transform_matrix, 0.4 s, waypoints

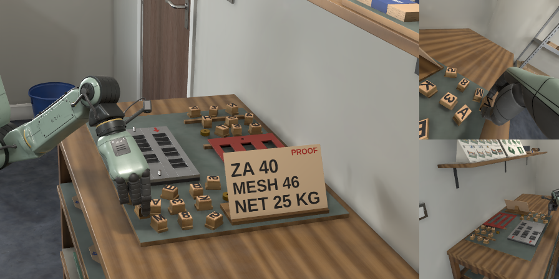R 345 -442 61, 17 -5 -98, -16 -99 2, 11, tips 20 35 148, 21 78 149, 8 52 81, -13 50 72. Base. Camera -223 -1646 819, 47 78 -41, 87 -50 5
matrix: 0.973 -0.157 0.172 0.345 -0.150 -0.987 -0.052 -0.442 0.178 0.024 -0.984 0.061; gripper: 0.011; thumb: 0.020 0.035 0.148; index: 0.021 0.078 0.149; middle: 0.008 0.052 0.081; ring: -0.013 0.050 0.072
base: 0.000 0.000 0.000

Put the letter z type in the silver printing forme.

matrix: 0.965 -0.202 0.165 0.414 -0.195 -0.979 -0.059 -0.369 0.174 0.025 -0.984 0.072; gripper: 0.000; thumb: 0.022 0.050 0.144; index: 0.023 0.062 0.144; middle: 0.008 0.053 0.077; ring: -0.014 0.051 0.068
